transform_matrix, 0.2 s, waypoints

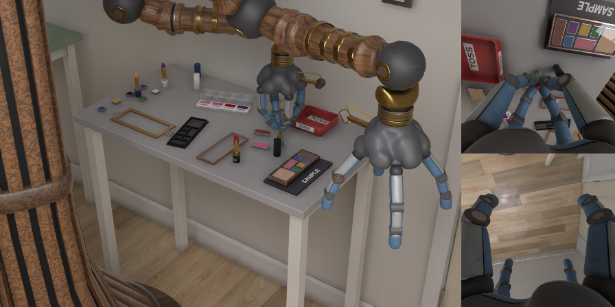R 494 -580 236, 3 0 -100, 88 -48 3, 195, tips 0 -110 179, 109 0 179, 0 109 179, -109 0 179. L 607 18 71, -1 -1 -100, -17 -99 1, 11, tips 0 15 179, 16 0 179, 1 -16 179, -14 0 180. Camera -215 -1402 1017, 36 76 -54, 90 -44 -2
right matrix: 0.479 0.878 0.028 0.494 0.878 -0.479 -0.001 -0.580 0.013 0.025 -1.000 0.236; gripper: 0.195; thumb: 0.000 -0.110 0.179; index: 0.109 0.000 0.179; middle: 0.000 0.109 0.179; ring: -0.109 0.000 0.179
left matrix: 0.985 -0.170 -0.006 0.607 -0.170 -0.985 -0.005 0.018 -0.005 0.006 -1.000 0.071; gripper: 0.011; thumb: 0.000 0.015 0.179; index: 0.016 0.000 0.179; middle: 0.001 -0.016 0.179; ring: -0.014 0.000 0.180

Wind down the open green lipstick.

right matrix: 0.479 0.877 0.028 0.494 0.878 -0.479 0.000 -0.579 0.013 0.025 -1.000 0.236
left matrix: 0.985 -0.174 -0.002 0.607 -0.174 -0.985 -0.004 0.019 -0.002 0.004 -1.000 0.067; gripper: 0.000; thumb: 0.000 0.000 0.171; index: -0.005 0.000 0.166; middle: 0.000 0.006 0.166; ring: 0.006 0.000 0.167
